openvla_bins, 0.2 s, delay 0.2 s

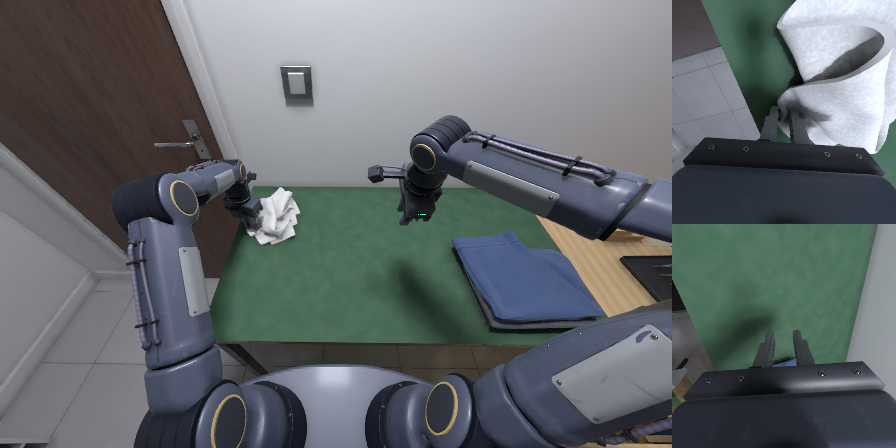R 158 -22 576, 0 44 90, -1 -90 44, 26. L -296 1 857, 1 66 75, 94 25 -23, 15. Base. Head 0 49. Camera 1461, 0 -66 -75

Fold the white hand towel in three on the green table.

128 128 128 128 128 128 60 129 128 128 127 128 128 18 128 128 128 128 128
